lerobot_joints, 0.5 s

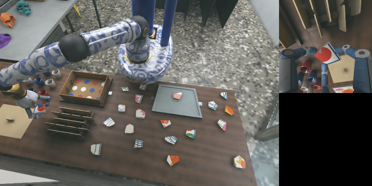R joints 28 73 -51 58 52 69 -28, 454 -473 85, 0 -1 -100, 71 -70 0, 50, tips 0 -32 137, 30 18 138, -28 13 136. Torso joints 588. Base. Camera 684 108 753, -52 -8 -85, -15 99 0
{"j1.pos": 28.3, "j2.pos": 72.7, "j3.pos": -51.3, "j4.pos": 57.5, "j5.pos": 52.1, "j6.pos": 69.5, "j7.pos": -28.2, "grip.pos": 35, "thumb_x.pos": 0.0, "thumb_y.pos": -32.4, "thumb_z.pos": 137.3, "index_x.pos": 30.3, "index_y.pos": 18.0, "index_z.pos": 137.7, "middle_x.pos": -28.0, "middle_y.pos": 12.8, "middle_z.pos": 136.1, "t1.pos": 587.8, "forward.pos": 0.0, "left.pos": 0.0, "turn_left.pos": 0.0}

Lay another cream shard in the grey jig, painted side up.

{"j1.pos": 7.1, "j2.pos": 60.0, "j3.pos": -52.6, "j4.pos": 85.7, "j5.pos": 51.3, "j6.pos": 60.5, "j7.pos": -24.9, "grip.pos": 25, "thumb_x.pos": 0.0, "thumb_y.pos": -23.4, "thumb_z.pos": 134.4, "index_x.pos": 14.4, "index_y.pos": 7.1, "index_z.pos": 130.8, "middle_x.pos": -13.9, "middle_y.pos": 12.0, "middle_z.pos": 132.1, "t1.pos": 588.0, "forward.pos": 0.1, "left.pos": -0.1, "turn_left.pos": 0.0}
